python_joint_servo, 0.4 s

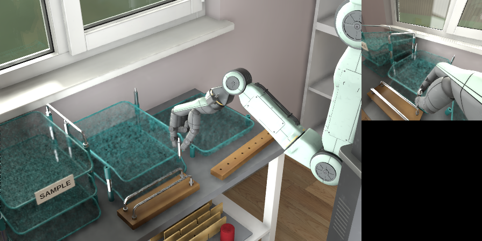R joints -33 -3 124 21 -82 12, 386 344 157, -25 35 -90, 82 57 -1, 1, tips 19 41 148, 22 68 150, 8 54 76, -14 51 68. Torso joints 638. Base. Camera -743 680 1032, 79 -24 -56, -31 -95 -3
arm.servo_j([-0.580, -0.059, 2.169, 0.374, -1.439, 0.206])
arm.gripper.move(0.001)
arm.move_thumb(0.019, 0.041, 0.148)
arm.move_index(0.022, 0.068, 0.150)
arm.move_middle(0.008, 0.054, 0.076)
arm.move_ring(-0.014, 0.051, 0.068)
torso.move(0.638)
base.move(0.000, 0.000, 0.000)

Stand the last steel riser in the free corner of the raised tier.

arm.servo_j([-0.863, 0.069, 2.113, 0.052, -1.410, 0.619])
arm.gripper.move(0.000)
arm.move_thumb(0.020, 0.050, 0.145)
arm.move_index(0.023, 0.060, 0.147)
arm.move_ring(-0.014, 0.052, 0.068)
